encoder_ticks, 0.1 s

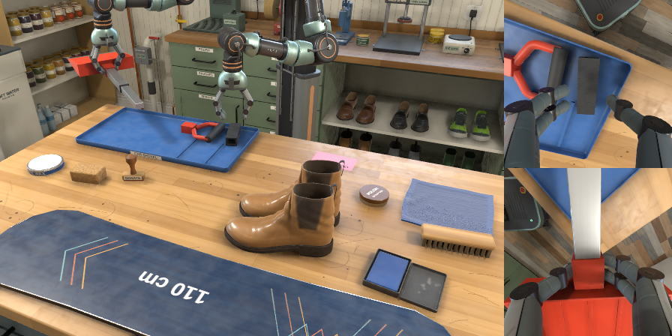R joints 53 -14 43 -14 -96 9, 654 -120 1065, 2 -9 -100, 100 1 2, 31, tips 0 -24 144, 12 24 146, -12 24 146. L joints -4 22 112 23 -106 -28, 392 324 988, 0 0 -100, -80 60 0, 49, tips 0 34 146, 12 -33 147, -12 -32 147. Torso joints 908. Base. Camera 1012 1444 1550, -45 -73 -51, -85 53 0
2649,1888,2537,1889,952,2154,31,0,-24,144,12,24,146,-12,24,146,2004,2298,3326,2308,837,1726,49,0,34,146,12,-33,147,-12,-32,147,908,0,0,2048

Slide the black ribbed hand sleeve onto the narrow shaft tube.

2651,1888,2536,1889,951,2154,17,0,11,127,12,-5,135,-12,-4,134,1991,2286,3307,2289,864,1709,49,0,34,146,12,-33,147,-12,-33,146,908,0,0,2048
